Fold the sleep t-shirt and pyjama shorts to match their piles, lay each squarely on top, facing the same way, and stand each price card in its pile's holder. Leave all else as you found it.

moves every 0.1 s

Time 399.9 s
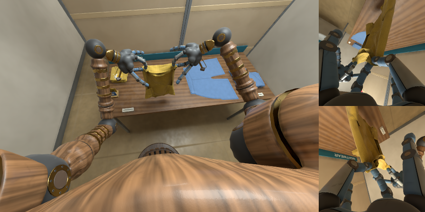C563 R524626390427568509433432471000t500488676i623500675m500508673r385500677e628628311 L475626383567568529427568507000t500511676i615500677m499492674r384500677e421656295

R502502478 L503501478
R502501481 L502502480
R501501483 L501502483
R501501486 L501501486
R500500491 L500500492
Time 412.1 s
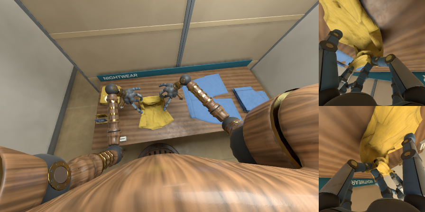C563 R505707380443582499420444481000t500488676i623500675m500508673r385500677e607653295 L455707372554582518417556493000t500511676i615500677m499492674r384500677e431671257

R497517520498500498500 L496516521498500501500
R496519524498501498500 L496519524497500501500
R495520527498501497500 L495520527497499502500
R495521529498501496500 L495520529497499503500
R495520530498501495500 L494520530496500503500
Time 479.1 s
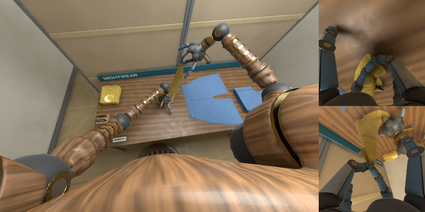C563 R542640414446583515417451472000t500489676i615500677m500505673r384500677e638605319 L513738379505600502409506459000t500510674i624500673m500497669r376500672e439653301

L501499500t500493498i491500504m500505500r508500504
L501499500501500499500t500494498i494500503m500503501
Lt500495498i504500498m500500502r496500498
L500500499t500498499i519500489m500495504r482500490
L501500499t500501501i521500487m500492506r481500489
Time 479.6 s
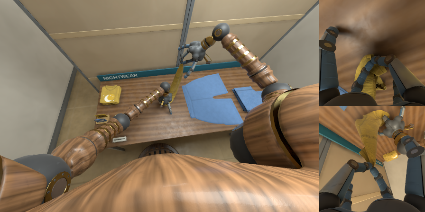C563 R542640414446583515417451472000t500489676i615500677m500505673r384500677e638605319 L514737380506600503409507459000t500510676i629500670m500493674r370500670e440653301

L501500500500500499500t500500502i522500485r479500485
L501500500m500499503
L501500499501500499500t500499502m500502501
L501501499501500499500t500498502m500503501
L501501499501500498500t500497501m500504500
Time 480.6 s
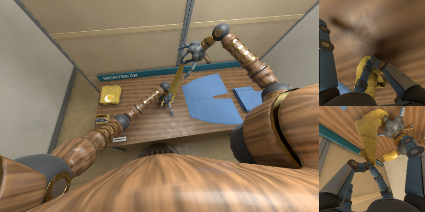C563 R542640414446583515417451472000t500489676i615500677m500505673r384500677e637605319 L515736381509600504409510459000t500506681i643500661m500493683r355500658e439654301

Lt500467475i492500506m500550462
Li493500505r508500506
Li495500504r508500506
Li498500501r508500506
Lr508500505
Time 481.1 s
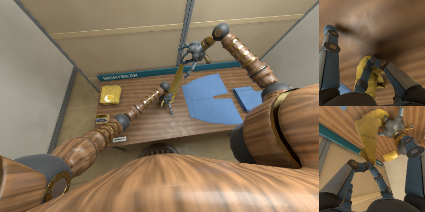C563 R542640414446583515417451472000t500489676i615500677m500505673r384500677e637605319 L515736381509600504409510459000t500506681i628500672m500494682r367500668e439654300

Lr508500505
L498504498499500501500i502500498r508500505
Lr508500505
Lt500468477r508500505
L498503498r506500503
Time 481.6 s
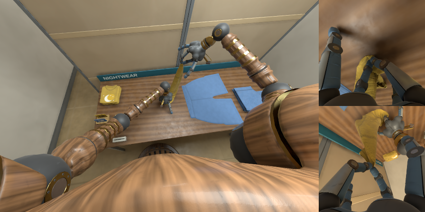C563 R542640414446583515417451472000t500489676i615500677m500505673r384500677e637605319 L515736381508600504409509459000t500506681i623500675m500494682r379500675e440653301

L498503498499500501500
L499502498499500502500
Lr502500500
L499501498499500502500r502500501
L498500498r503500501
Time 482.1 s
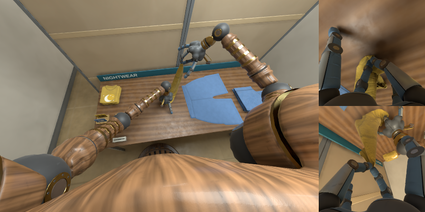C563 R542640414446583515417451472000t500489676i615500677m500505673r384500677e637605319 L515736381506600503409506459000t500506681i623500675m499494682r383500677e441652302

L498499498499500502500i506500497m501547464r501500500
L499498498t500476483m501537474r493500496
L500497498499500502500t500489493i511500492m501519488r483500491
L499496498499500502500t500507500i515500489m500496496r477500486
L499495498499500502500t500507499m500492498r480500487
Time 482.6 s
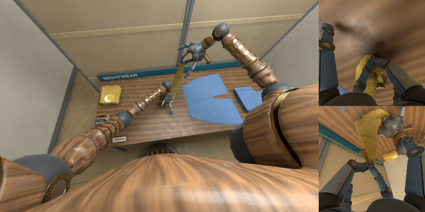C563 R542640414446583515417451472000t500489676i615500677m500505673r384500677e637605319 L515735380502600501409502459000t500509680i636500666m500492681r366500667e442651304

L500495499i512500490r485500489
L500495499500500501500t500499499i508500493m500499499r491500493
L500496499500500501500t500502499m500497499
L500496499500500501500m500499499
L500496499t500508500m500492500
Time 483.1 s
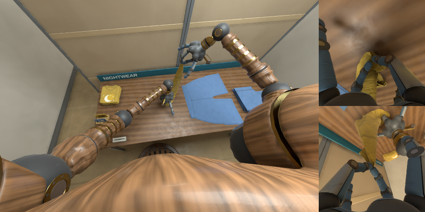C563 R542640414446583515417451472000t500489676i615500677m500505673r384500677e637605319 L515733380500600500409500459007t500514678i646500657m500487679r354500658e443650305

L500496499t500503500m500497500
L500497499t500506500m500493500
L500497499t500502500m500497500
Lt500508500m500492500
L500498498t500511500m500488500
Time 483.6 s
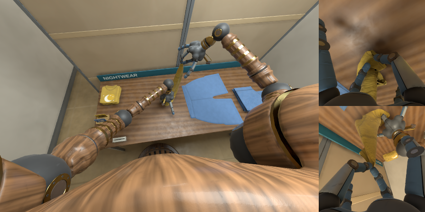C563 R542640414446583515417451472000t500489676i615500677m500505673r384500677e637605319 L516732380500600500409500459024t500522679i646500657m500479678r354500658e443650305

Lt500515500m500484500
L499499499
hold
hold
L500500499m500500501
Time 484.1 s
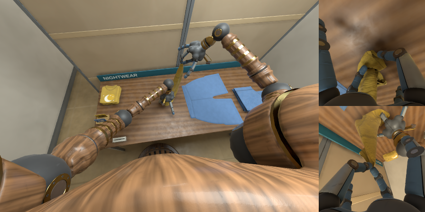C563 R542640414446583515417451472000t500489676i615500677m500505673r384500677e637605319 L516732380500600500409500459051t500535679i646500657m500464678r354500658e443650305

L501501499500499500500t500499500m500502500
L502502500500498500500t500495499i498500501m500506498r501500501
L503503500500497499500t500498500i500501500m500502500r500500499
L503505499500497499500t500497499i499500501m500506498r501500500
L501506499t500491496i496500504m500515494r503500503
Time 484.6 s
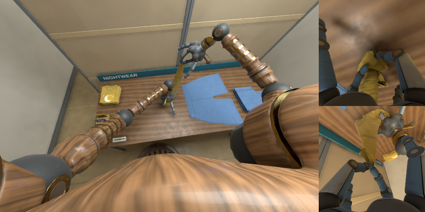C563 R542640414446583515417451472000t500489676i615500677m500505673r384500677e637605319 L518734380501600500411501455043t500532678i645500658m500470677r358500661e445649306

L500506499501499500500t500498499i500500501m500503499r497500497
L499506499t500494498i495500504m500508497r499500499
L499506499t500506503i502500498m500491504r496500496
L499504499i503500497
Li506500494
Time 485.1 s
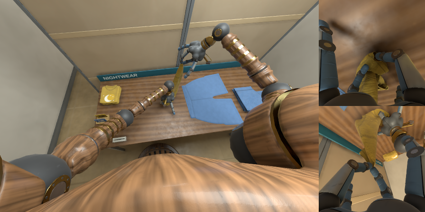C563 R542640414446583515417451472000t500489676i615500677m500505673r384500677e637605319 L518737381501600501411501455038t500529677i642500661m500471677r355500658e446649306

Lt500505502i503500497m500494502
Li503500497
Lt500505502i503500497m501495502
Li503500497m501495502
Lt500505503m501495503
Li503500497
Lt500505503i504500497
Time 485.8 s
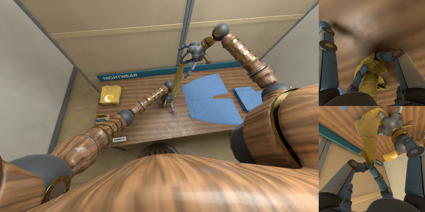C563 R542640414446583515417451472000t500489676i615500677m500505673r384500677e637605319 L518737381501600501411501455044t500531679i638500665m500468679r354500657e446649306

Lt500505502m500495502
hold
Lt500505502i505500496
Li505500496
Lt500502501i504500496m500499501
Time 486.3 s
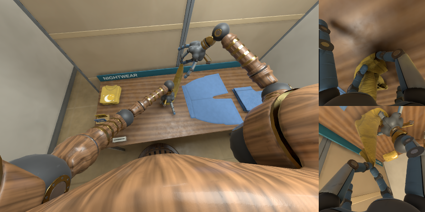C563 R542640414446583515417451472000t500489676i615500677m500505673r384500677e637605319 L518737381501600501411501455044t500532679i644500660m500468679r354500657e446649306

L500502498t500496499i501500499m500506498r502500502
L501502499t500491496i498500502m500513494r506500505
L501502499t500482491i496500503m500524487r508500506
L501501499t500478488i494500505m500531481r508500506
L501499500t500481489i492500506m500527483r508500506
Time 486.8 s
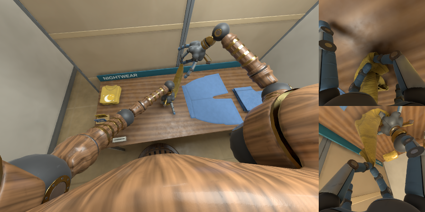C563 R542640414446583515417451472000t500489676i615500677m500505673r384500677e637605319 L519738381501600500411501455004t500515671i637500665m500491667r362500663e447649306

L501498500i494500504m500516490r508500505
L501498500t500490495i495500503m500514492r508500505
L501499500t500488494i494500504m500515491r508500505
L501499500t500486494i492500505m500514493r508500505
L501499500t500487494m500512496
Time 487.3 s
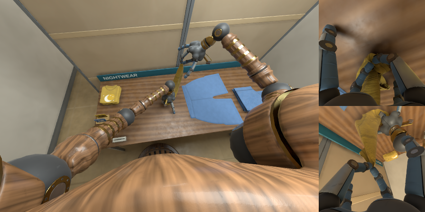C563 R542640414446583515417451472000t500489676i615500677m500505673r384500677e637605319 L520738382501600501411501455000t500513673i628500672m500495667r373500671e448648307

L501499500t500491496i501500499m500506500r498500499
L501499499500500499500t500500501i512500492m500495505r487500492
L501499499t500504503i518500487m500486509r484500489
Lt500503503i518500486m500487509r485500490
L501499500i511500491m500490507r489500492
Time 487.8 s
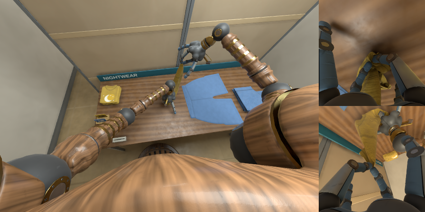C563 R542640414446583515417451472000t500489676i615500677m500505673r384500677e637605319 L521737382502600501411502455009t500514676i640500662m500486677r361500663e448648307

L501500500t500501503m500498503
L501501499t500498500i501500499m500502499
L501501499t500490495i496500503m500513492r503500502
L501502499t500482489i493500506m500525483r505500505
L501501500t500478485i492500506m500531477r508500507
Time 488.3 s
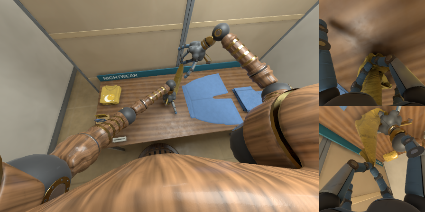C563 R542640414446583515417451472000t500489676i615500677m500505673r384500677e637605319 L522738383501600500411501455000t500509675i642500661m500490675r360500663e449647308

L501499500t500479485i492500506m500531476r508500506
L501499499501500499500t500478485i492500506m500531475r508500506
L501499500i492500505r507500505
L501499500i492500505r506500504
Li492500505m500532475
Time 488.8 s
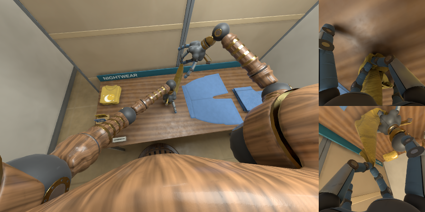C563 R542640414446583515417451472000t500489676i615500677m500505673r384500677e637605319 L523737383502600501411502455000t500509675i630500669m500489675r370500670e450647308

Li492500505r503500502
Li491500505r503500502
Li492500504
Li494500503
Li495500502
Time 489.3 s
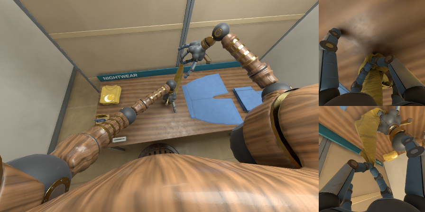C563 R542640414446583515417451472000t500489676i615500677m500505673r384500677e637605319 L523737383502600501411502455000t500509676i618500676m500489675r374500673e450647308

hold
Lr500500499
hold
Lr501500500
Lr505500503
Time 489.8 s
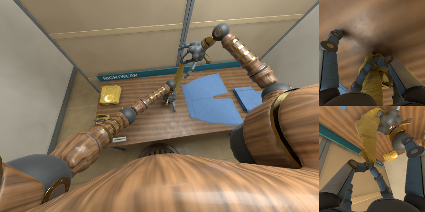C563 R542640414446583515417451472000t500489676i615500677m500505673r384500677e637605319 L523737383502600501411502455000t500509676i615500677m500489675r375500673e450647308

L498498499r507500504
L495495499500501499500r505500503e494498502
L491491499500501497500r502500501
L489489499500501497500r501500500
R499498498500500499500 L488489498501502497500
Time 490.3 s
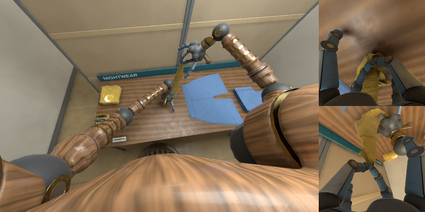C563 R542640413446583515417451472000t500489676i615500677m500505673r384500677e637605319 L519734383506600501410506456000t500509676i615500677m500489675r381500676e445648307

L488488498501502497500r501500500
L487488499500502497500r502500501
R499498500501501500500 L485488499500502497500r503500501
L482488499501502497500
R498497500 L479487499502503497500
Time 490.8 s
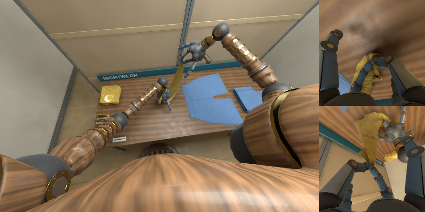C563 R542640414447583516417452473000t500489676i615500677m500505673r384500677e638604319 L511727383512599503409512460000t500509676i615500677m500489676r385500677e436652302

R498496500 L476487499503503496500
R498496500 L472487499503502496500
R499497500 L469488499503502496500
R499497501501499501500 L467487500503503496500
R499496501 L465485500503504496500
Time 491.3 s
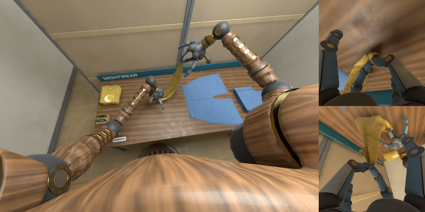C563 R542638415446582516418451472000t500489676i615500677m500505673r384500677e637604320 L496720384520598508408522467000t500508675i615500677m500489676r385500677e426659291

R499496501 L463484501504504495500e481506484
R499495500 L461483501504504495500
R498495500501500501500 L461480502504503495500
R499495500 L464477502504503495500
R500495500 L465472503504503496500
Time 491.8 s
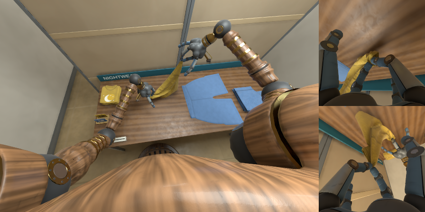C563 R542636416445582517418450471000t500489676i615500677m500505673r384500677e638604320 L476709386531594515409533475000t500508675i615500677m500489676r385500677e418663280

R499494500501500500500 L465469503504503497500
R498494499501500501500 L466465504504503497500
R499494499501500501500 L466462505504503497500
R499494500 L468460505504503497500
R499494500501500500500 L470460504504504497500
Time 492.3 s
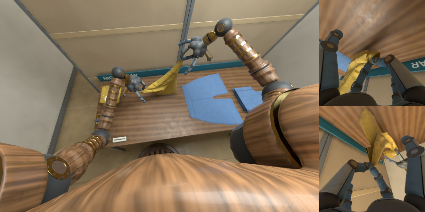C563 R542633417444581518419450470000t500489676i615500677m500505673r384500677e638603320 L458688389537591520410541484000t500508675i615500677m500489676r385500677e411662279

R499494499501500501500 L471460505504503497500
R499494499501500501500 L474459505503503497500e478487513
R499495499 L476460504504503497500e478487513
R499495499501500500500 L477461504505502498500
R499495499 L478463504504502499500
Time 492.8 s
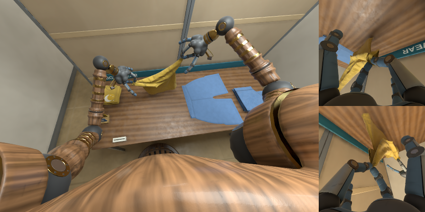C563 R542631417443580519419450470000t500489676i615500677m500505673r384500677e638603320 L445666392542587526411545492000t500508675i615500677m500489676r385500677e401657283

R499494500 L480463503504502499500
R499495500 L482465503504502498500
R499496499501500500500 L485467503504502498500
R499496499 L488469504504502499500
R499495499 L490470505504502499500
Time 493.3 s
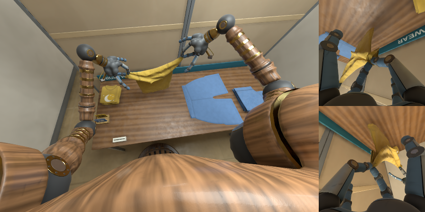C563 R542629418443580520419450469000t500489676i615500677m500505673r384500677e638602320 L437648395545584531412547499000t500508675i615500677m500489676r385500677e393650289

R499495499 L493473505503501499500
L495476505503500499500
R499497499 L496478504503501499500
R499497499 L496480503503501499500
R499497499e500495503 L496482503502500499500
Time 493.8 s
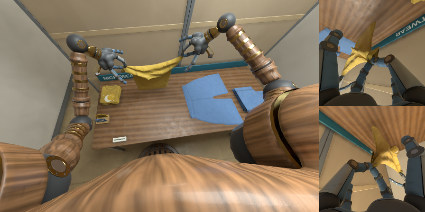C563 R542628418443580520419450469000t500489676i615500677m500505673r384500677e638602321 L435635398546582534413549502000t500508675i615500677m500489676r385500677e389645294

R499497499 L497483503502500499500
R500497499 L498484502502500499500
R499497499501500500500 L498486502502500499500
L498486502502500499500
R499498498 L498488501
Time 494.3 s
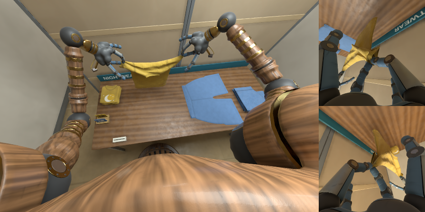C563 R542627418443580520419450469000t500489676i615500677m500505673r384500677e639600321 L434627401547580537413550504000t500508675i615500677m500489676r385500677e387641298

L499494500
hold
hold
L499499498
hold
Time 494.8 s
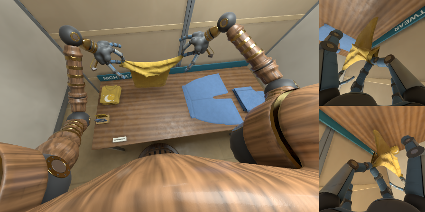C563 R542627418443580520419450469000t500489676i615500677m500505673r384500677e639600321 L434627401548580537413550504000t500508675i615500677m500489676r385500677e387640298

hold
hold
hold
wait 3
R498504500 L498504500
R497509502499500499500 L497509502
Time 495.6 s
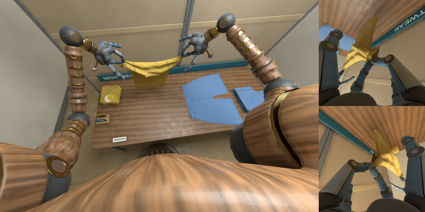C563 R542629419443580520419450469000t500488676i615500677m500505673r384500677e638601321 L433628401547580537413550504000t500508675i615500677m500489676r385500677e387641298

R496512503 L496513503499500500500
R497513503499500499500 L496514503
R497515501499501499500 L496515501498500501500
R497517500498501499500 L496517500e499501498
R497519500498500498500 L495519500498499501500
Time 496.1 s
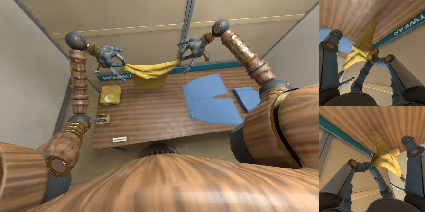C563 R540638420445581518418451471000t500488676i615500677m500505673r384500677e636604322 L432637403547582534413549502000t500508675i615500677m500489676r385500677e388642296

R497521499498500498500e493504505 L494522499498499501500
R496524498498501498500e494505503 L495525498497500501500
R497527497498501498500e493508503 L496527496497500501500
R499530491497501498500e494511500 L496529490497499501500
R499531484497500497500e497513495 L497531484496499501500
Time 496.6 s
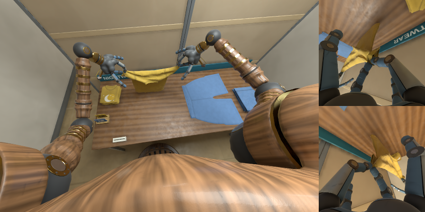C563 R540653418448584514416452474000t500488676i615500677m500505673r384500677e634608322 L430653400545584530412547498000t500508675i615500677m500489676r385500677e390647291

R500532478497500497500e499514491 L498532478496499501500
R501532474497501497500e500514488 L498532474496499501500
R502532471496501497500e501515485 L500532471496500501500
R503530470497500498500e502515484 L502531470496500502500
R504530469497500498500e503515481 L504530469497500502500
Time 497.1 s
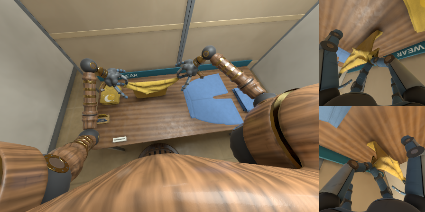C563 R541671404452587509414455477000t500488676i615500677m500505672r384500677e635617313 L430671386543587524411545494000t500508675i615500677m500489676r385500677e397657278

R505528467497500498500e504513480 L505528467497500501500
R505526466497500498500 L506527466496500501500
R505525466497500497500 L506526467496500501500
R504524468497500497500 L505524469497500501500
R504522471497500498500 L504523470497500501500
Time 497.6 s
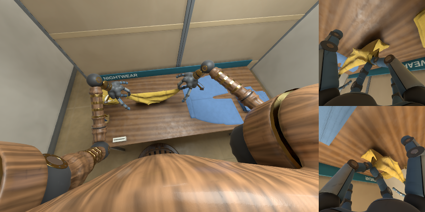C563 R544686386455589505412457480000t500488676i615500677m500505672r384500677e638625300 L433686369542589520410544492000t500508675i615500677m500489676r385500677e411667262

R504520473497500498500 L503521473496500501500
R503519475 L503520475496500501500
R502517478498500498500 L503517477
R502514479e503502491 L503515479498500501500
R502512481498500499500 L502513482498500502500
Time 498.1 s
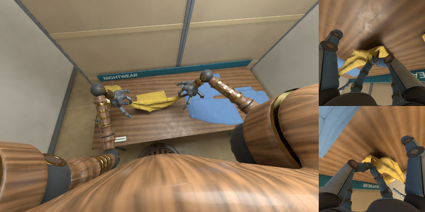C563 R546696374457590503411459482000t500488676i615500677m500505672r384500677e639628290 L435696356540590516410542489000t500508675i615500677m500489676r385500677e427672251

R502510484498500499500 L502511484498500501500
R502509487498500499500 L501509486498500501500
R501508488 L501508488
R500506489499500499500 L500508489498500500500
R500505489 L501506490
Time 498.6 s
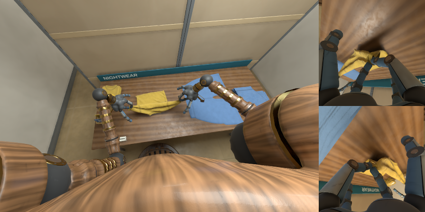C563 R546701367459591500410459483000t500488676i615500677m500505672r384500677e640629286 L436701350540591513410541488000t500508675i615500677m500489676r385500677e436673247

R500503493 L500503494
hold
hold
hold
hold
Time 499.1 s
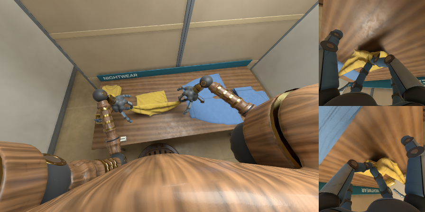C563 R547702366459591500410459483000t500488676i615500677m500505672r384500677e640630285 L436701349539591513410541488000t500508675i615500677m500489676r385500677e437673246

hold
hold
hold
hold
hold
